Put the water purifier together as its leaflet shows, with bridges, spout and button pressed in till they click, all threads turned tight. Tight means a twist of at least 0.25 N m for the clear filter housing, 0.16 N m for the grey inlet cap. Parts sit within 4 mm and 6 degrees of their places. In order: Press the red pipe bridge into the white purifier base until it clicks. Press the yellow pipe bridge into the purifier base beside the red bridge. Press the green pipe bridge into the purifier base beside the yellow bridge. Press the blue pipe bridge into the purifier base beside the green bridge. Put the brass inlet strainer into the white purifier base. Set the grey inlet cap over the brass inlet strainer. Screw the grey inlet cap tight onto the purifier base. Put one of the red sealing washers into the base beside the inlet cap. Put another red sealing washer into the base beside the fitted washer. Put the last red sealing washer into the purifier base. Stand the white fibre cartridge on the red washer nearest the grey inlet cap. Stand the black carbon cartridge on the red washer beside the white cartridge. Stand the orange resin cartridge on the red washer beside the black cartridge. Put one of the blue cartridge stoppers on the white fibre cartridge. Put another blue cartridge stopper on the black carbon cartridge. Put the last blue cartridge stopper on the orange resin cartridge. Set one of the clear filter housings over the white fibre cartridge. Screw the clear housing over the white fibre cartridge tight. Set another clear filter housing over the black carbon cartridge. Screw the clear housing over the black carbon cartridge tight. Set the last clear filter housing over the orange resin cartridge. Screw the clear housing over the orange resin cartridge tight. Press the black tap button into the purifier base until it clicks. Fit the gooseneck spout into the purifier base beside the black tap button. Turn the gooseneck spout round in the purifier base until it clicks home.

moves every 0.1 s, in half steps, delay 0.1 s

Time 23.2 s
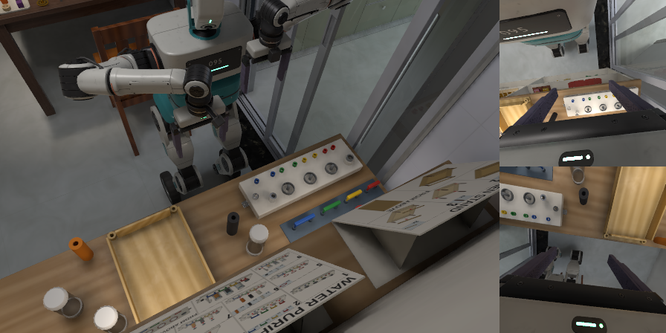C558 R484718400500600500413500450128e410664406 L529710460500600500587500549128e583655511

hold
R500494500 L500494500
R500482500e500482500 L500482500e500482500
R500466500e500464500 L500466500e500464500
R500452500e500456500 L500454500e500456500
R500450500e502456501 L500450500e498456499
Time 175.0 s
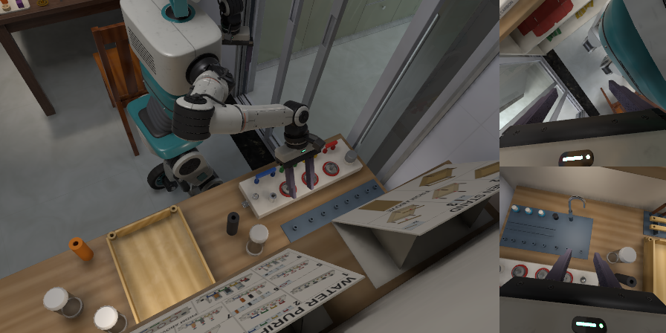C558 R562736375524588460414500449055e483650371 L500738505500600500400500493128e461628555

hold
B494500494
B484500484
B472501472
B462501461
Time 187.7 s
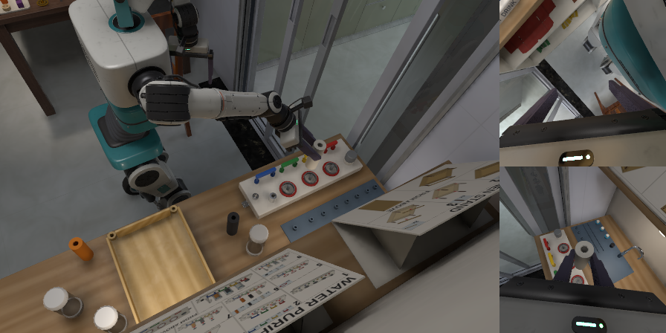C558 R573720403568573498497500400037e472635367 L466738486500600500400500501128e431628538

R512512510e522520487
R527528521e548542478
R543544529e571550487
R554554538
R560558546
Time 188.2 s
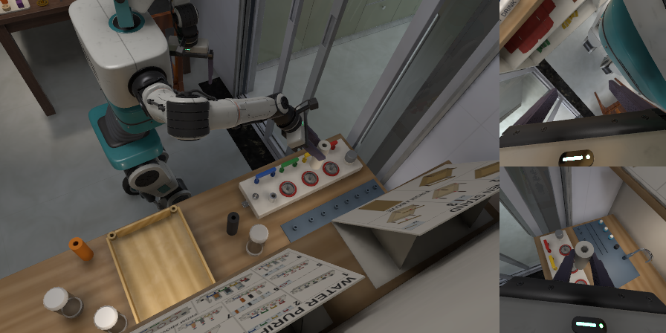C558 R580727408568573498497500400037e482642365 L466737486500600500400500500128e431628538

R562562548500498497500
R563562546
R563562546e576536550
R560558546
R556554545
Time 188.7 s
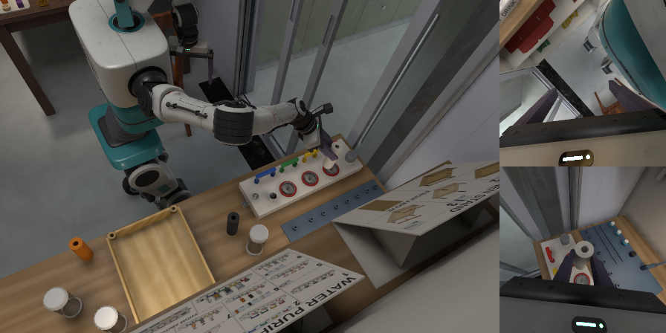C558 R597745420568573498497499400037e506655373 L466737486500600500400500501128e431628538

R542542536
R528528526501496498500
R514512515
R503502505
hold
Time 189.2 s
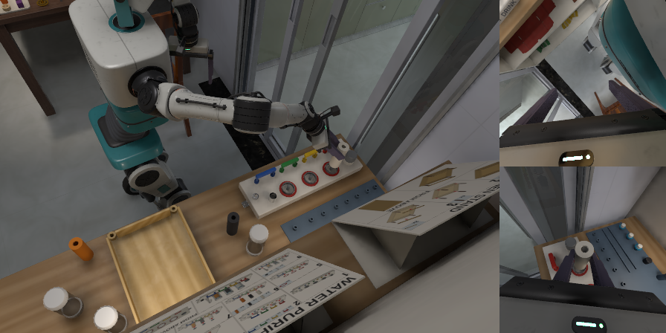C558 R606753427569572499499500400037e516660385 L466738486500600500400500501128e432628538

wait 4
R498498499
hold
hold
hold
R500516500
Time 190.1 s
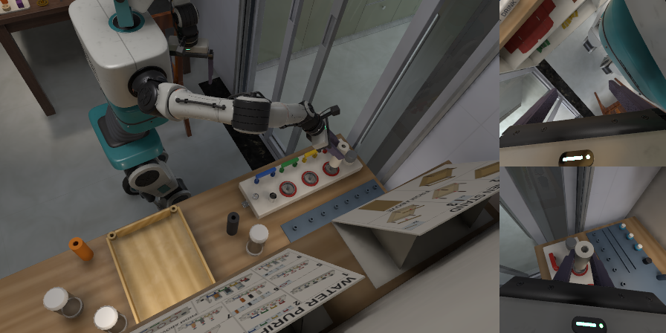C558 R605753427569572499499500400037e516660384 L466737486500600500400500500128e432628538

R500532500500502503500
R503538500
R502536501500500500500
R500532500
R498528499
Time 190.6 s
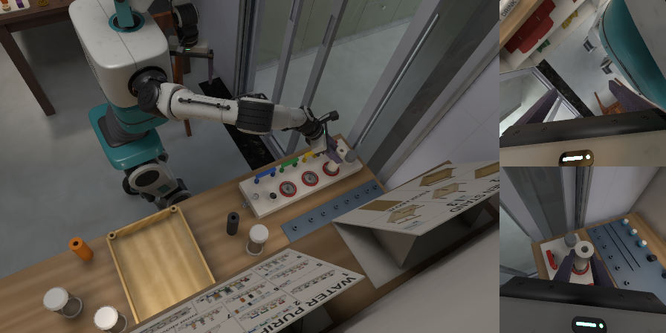C558 R606760427568573499498500400037e518663387 L466738486500600500400500500128e432628538

R498518499
hold
hold
R500504500499500502511
R502502501500500500500
hold
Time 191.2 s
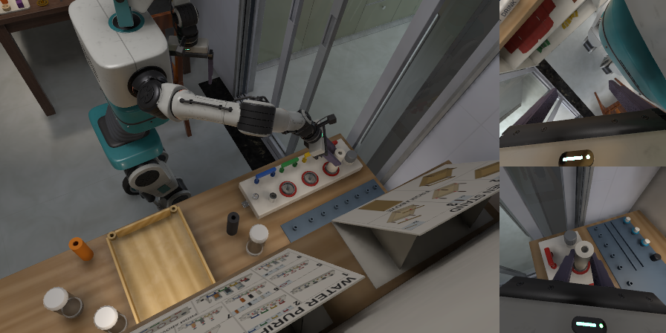C558 R606764427569573499498500400037e520666387 L466737486500600500400500500128e432628538

hold
hold
hold
R499498502
hold
hold
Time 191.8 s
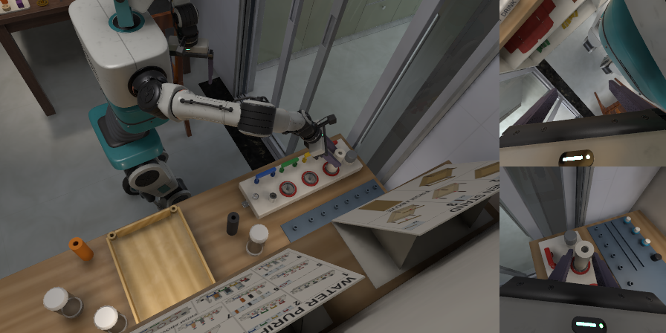C558 R606764427569573499498500400048e520666387 L466738486500600500400500501128e432628538

hold
R500478500
R498456499502500501507
R494444495502502501500
R485444487500504503500
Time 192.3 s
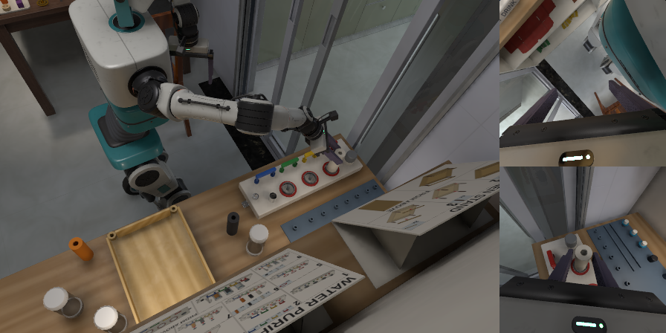C558 R605757427568573499498501400048e518663386 L466737486500600500400500500128e432628538

R458466469502510510500
R431492449507516516500
R414506437509520521500
R409510435509522521500
R407510436507522519500
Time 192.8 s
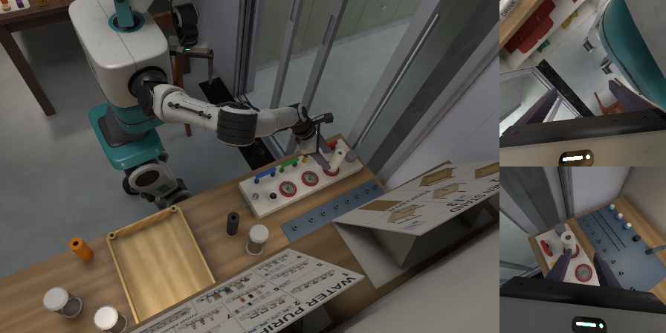C558 R587752413557582495483506402055e505657370 L466737486500600500400500501128e432628538

R407510436507520522500
R407510436507522522500
R406510435507522522500
R407508433507522522500
R407506433507522522500
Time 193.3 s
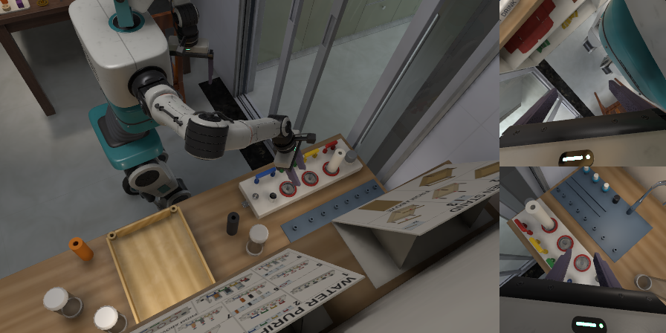C558 R564754398541591493465508407055e491653362 L466738486500600500400500500128e432628538

R407508433506522521500
R407508433506522521500
R407506436507522522500
R407506436507522522500
R407506436507522522500
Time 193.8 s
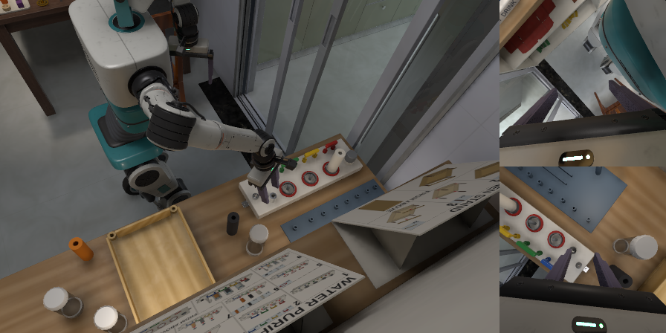C558 R539756381522597494446507416055e474643359 L466738486500600500400500500128e432628538

R409506437509520521500
R412504440509520521500
R418504445507518519500
R436504458504514517500
R457502471501510511500
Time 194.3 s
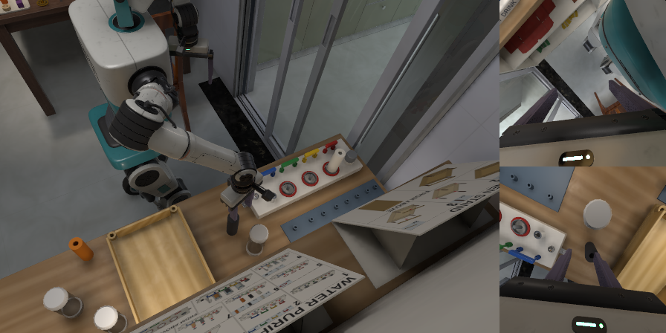C558 R514758365502600500430502428055e456642357 L466737486500600500400500500128e432628538

R479500485500506506500
R494500495
hold
hold
hold
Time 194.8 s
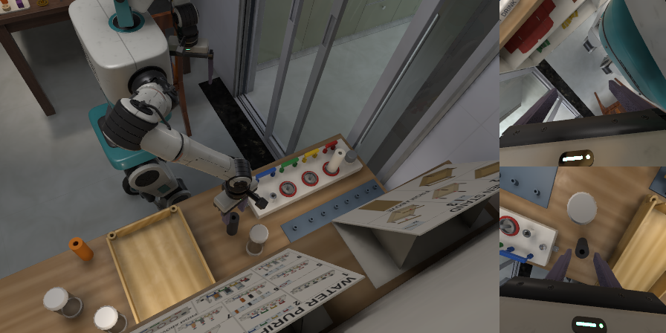C558 R511758363500600501428500430055e454641357 L466737486500600500400500500128e432628538

hold
R502518501
R503536503498498499500
R502548501
R500550500
R500546500
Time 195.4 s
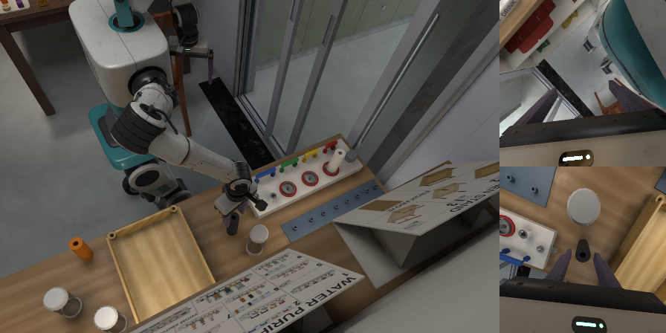C558 R511765363500600500429500430055e459643356 L466738486500600500400500501128e432628538

R500536500
R500520500
hold
hold
R500500500499500502476
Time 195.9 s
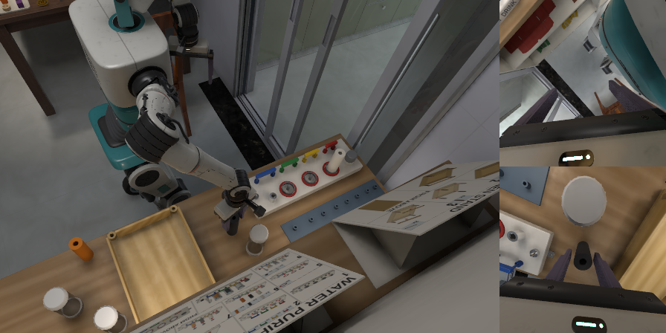C558 R511772363500600500429500430055e465647355 L466737486500600500400500500128e432628538

hold
R500500500500500500500
hold
hold
hold
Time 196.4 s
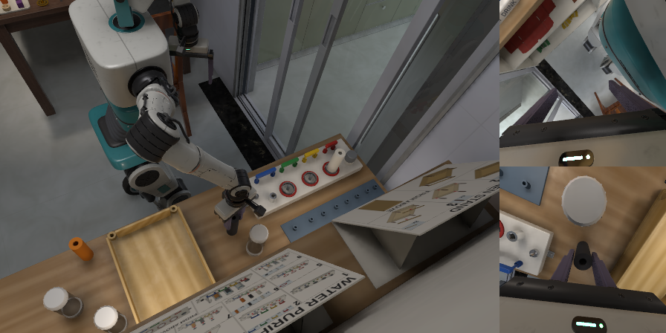C558 R511772363500600500429500430038e465646355 L466737486500600500400500500128e432628538

hold
hold
R500480500500500500490
R500456500500502500500
R500428500500506500500
R503412503500512500500
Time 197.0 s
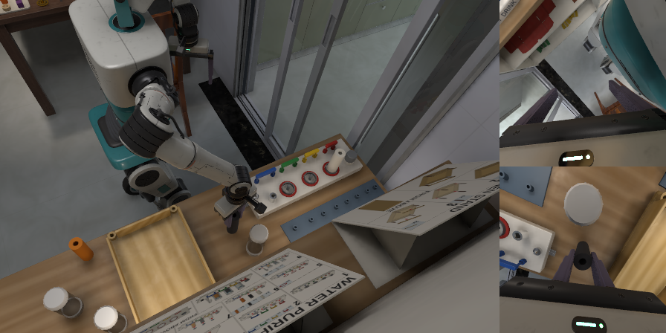C558 R511766363500600499428500431038e462644356 L466738486500600500400500500128e432628538

R516408512500516500500
R533416526502516501500e476496503
R556446540502516501500e511526481
R576478552500516500500e555532479
R585498560501516498500e584524491
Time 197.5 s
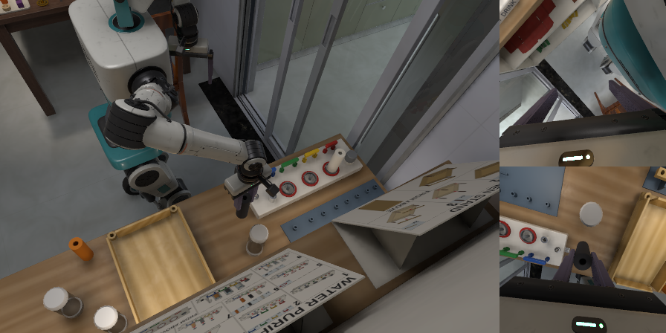C558 R520746370500600500419499442038e454641358 L466738486500600500400500500128e431628538

R587504561501514498500e591520502
R585504560501514498500
R584504562500514497500
R584504562500514497500
R584504562501514498500
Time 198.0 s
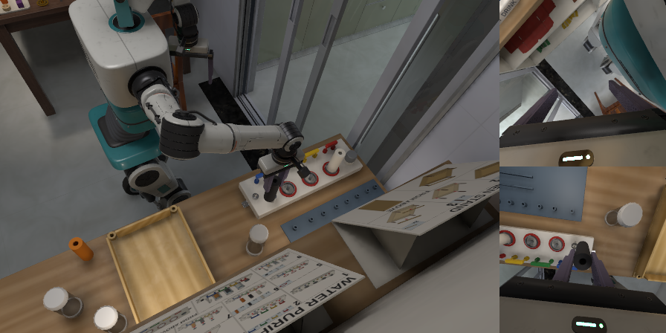C558 R544747386499600499411499454038e479649358 L466738486500600500400500500128e431628538

R585504560501514498500e582538528
R584502559500514497500e577524542
R582500558500512497500e574512555
R581500559503512497500e569502567
R581502559503512497500
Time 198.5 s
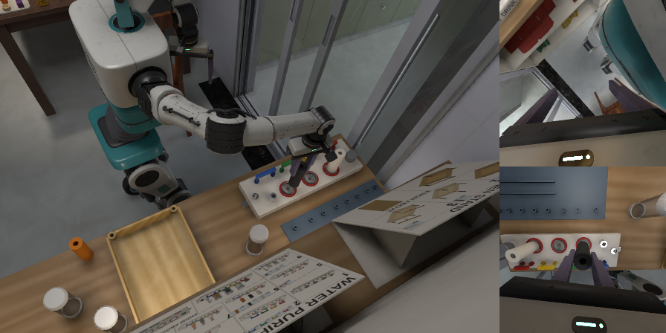C558 R566748402499600499406499466038e502657368 L466737486500600500400500500128e431628538

R580502558500512497500
R565500548500508497500
R544498535501506496500
R524498518
R510498506
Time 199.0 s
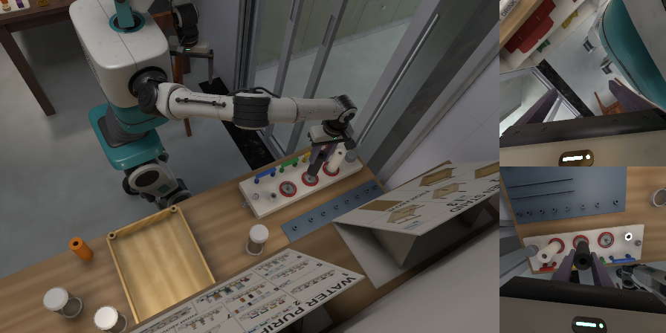C558 R582748414500600500403500475038e516658386 L466738486500600500400500501128e431628538

hold
hold
R499516502
R500534503499498502500
R502542501
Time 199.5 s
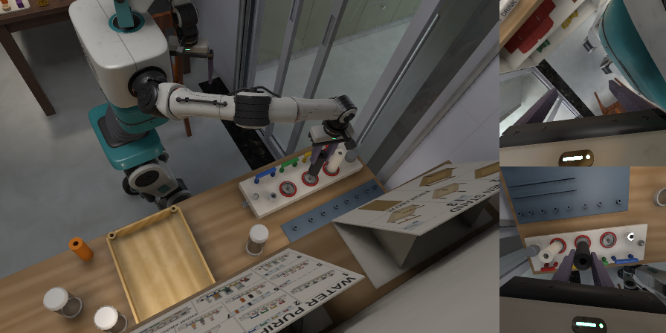C558 R583751414500600500403500475038e517659387 L466737486500600500400500500128e431628538

R502538501
R500534500
R500532500
R502532501
R500528500
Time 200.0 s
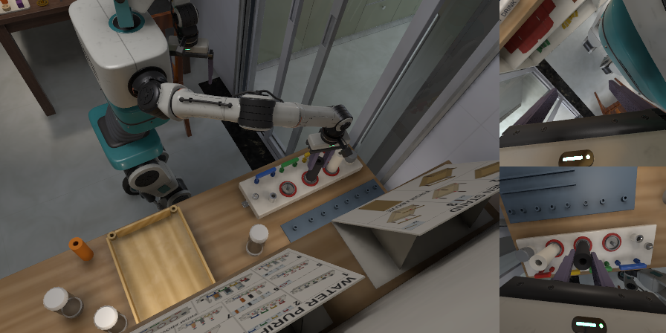C558 R583761415500600499403500474038e519663389 L466737486500600500400500500128e431628538

R500514500
R500504500
hold
R500504500502500501500
hold
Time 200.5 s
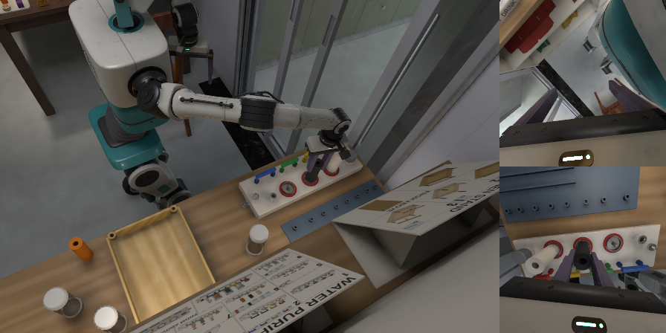C558 R583763415500600499403500474038e520664390 L466737486500600500400500500128e431628538

hold
R499502502500500500510
R499500502
R500498503
hold
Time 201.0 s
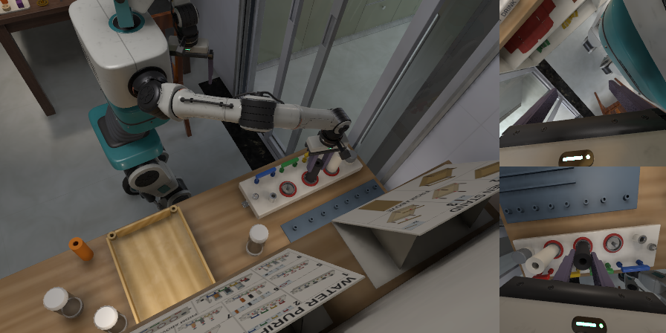C558 R583763415500600499403500474038e520664390 L466738486500600500400500501128e431628538

hold
hold
hold
hold
R500482500
R499460502499500502507
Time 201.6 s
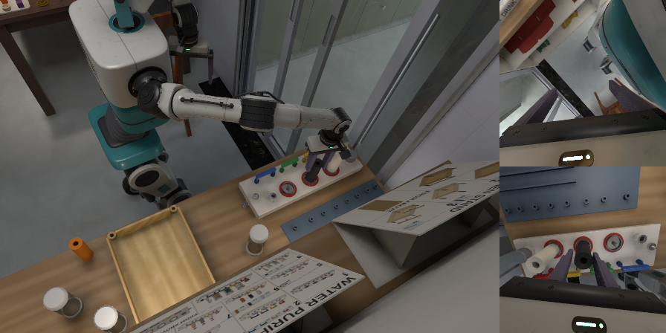C558 R583763415500600500403500474048e520664390 L466737486500600500400500500128e431628538

R497446503
R492444512500500500500
R476462534500502500500
R454484553500504500500
R431496544500504500500
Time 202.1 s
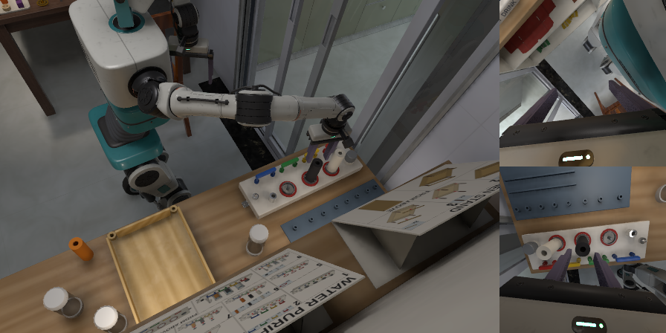C558 R579751420500600499403499475055e516656390 L466737486500600500400500500128e431628538

R412500519500504500500
R402504500502504501500
R399506492502504501500
R398506489500506503500
R401504489
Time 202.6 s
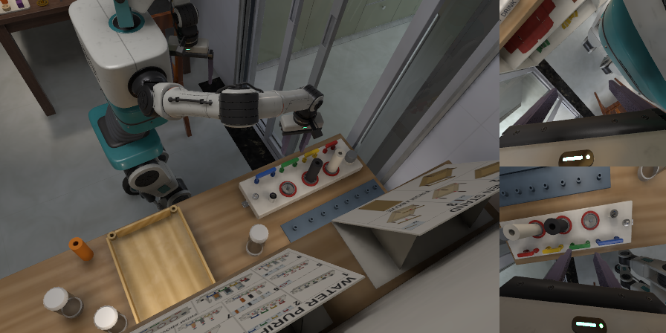C558 R558751424500600500402500479055e507650380 L466738486500600500400500501128e431628538

R407504489499504502500
R414504490499504502500
R433502492e466480484
R456502493500502503500e477484493
R479502497e490492497
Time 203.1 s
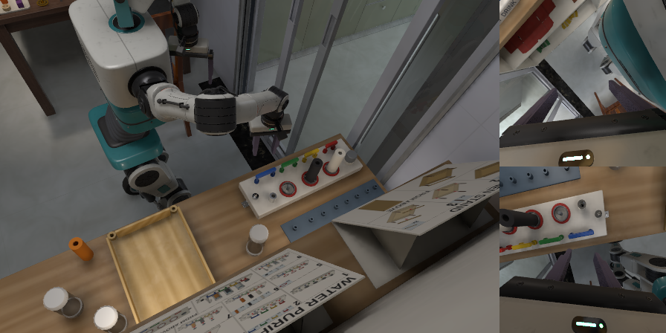C558 R534752421500600500402500482055e495645372 L466737486500600500400500500128e431628538

R493502499
R500500500500500500500
hold
hold
hold
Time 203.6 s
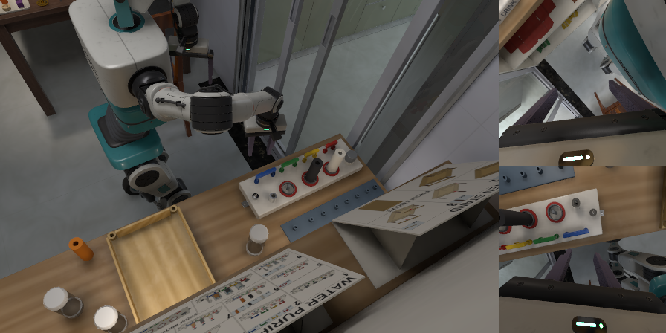C558 R531752421500600500401500483055e493643371 L466738486500600500400500500128e431628538

B499500496
B499500488
B498500479
R500500497 B497500471
B495500463
B494500456
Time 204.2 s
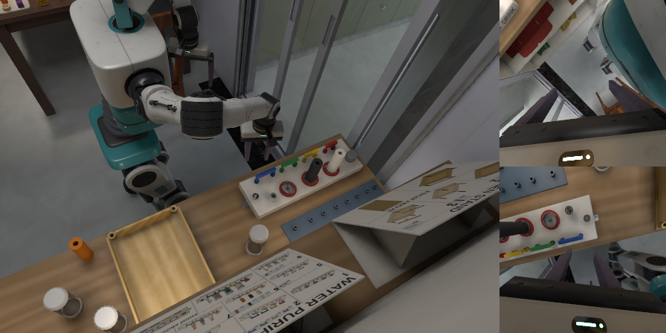C558 R528752413500600500401500489055e487643366 L467738482500600500400500506128e435628536

B494500449
B494501443
L501500498 B493501437
R498500499 B492500432
B491500427
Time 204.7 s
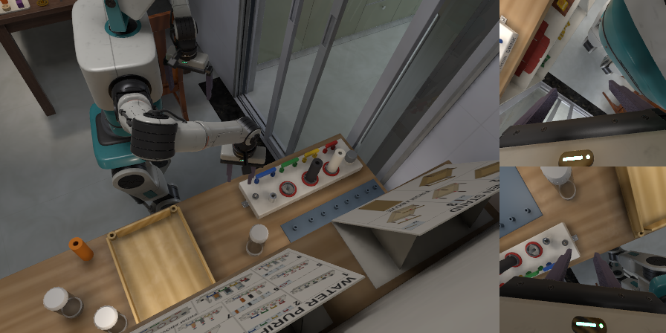C558 R512752389500600500400500509055e463644351 L467738469500600500403500526128e446628528

B491501423
B491501421
B491501420
B490501419
B490501418
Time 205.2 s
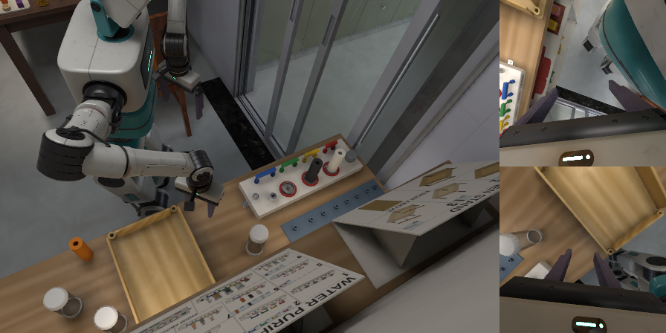C558 R482752360500600500407500538055e423644338 L462737450500600500415500553128e459628513

B491500419
B491500421
B491501424
B491501428
B492501432
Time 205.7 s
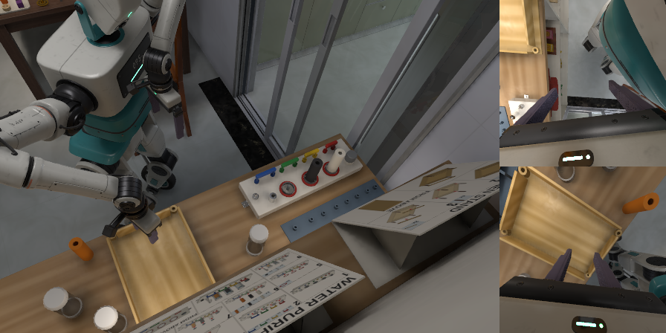C558 R443753341500600501423500564055e381644338 L451738433500600500435500576128e468628493

B493500437
B494500443
B494500449
B495500456
R502500501 B496500464
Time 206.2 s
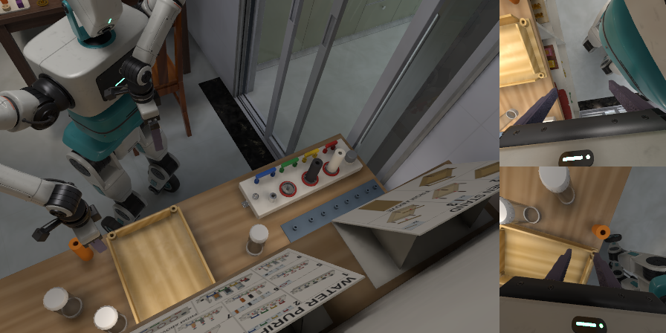C558 R411753335500600500440500580055e349644346 L439738423500600500455500589128e470628478

B497500472
L502500501 B497500480
B498500488
R502500501
R503500500
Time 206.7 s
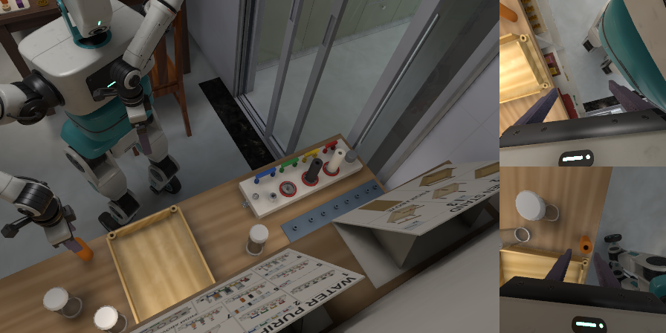C558 R397753335500600500448500585055e337644352 L434737420500600500464500593128e469628471

hold
hold
hold
R493512502500502500500
R489524504500504500500
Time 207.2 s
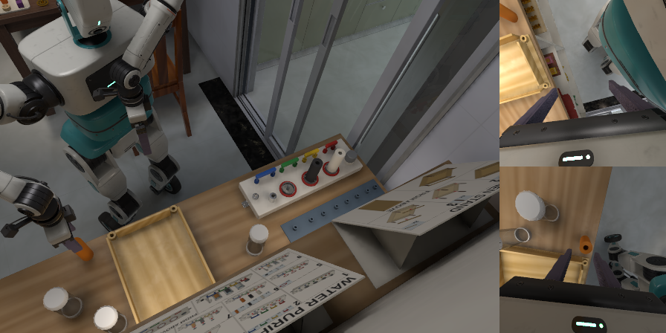C558 R397753335500600500448500585055e337644352 L434737420500600500464500593128e469628471

R486526504500504500500
R489522504500504500500
R495514503
hold
hold
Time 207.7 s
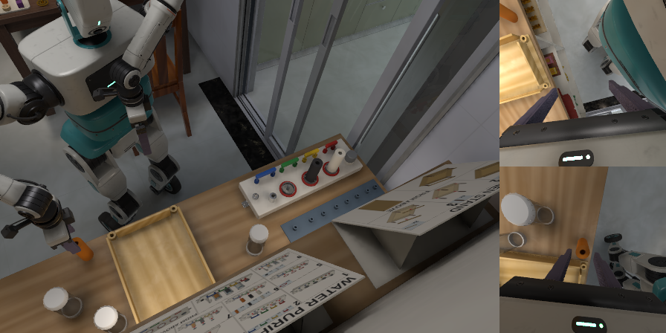C558 R394758336500600500451500587055e337645351 L434737419500600500464500593128e469628471

hold
R498518499
R498536499498500499500
R500548500
R500550500
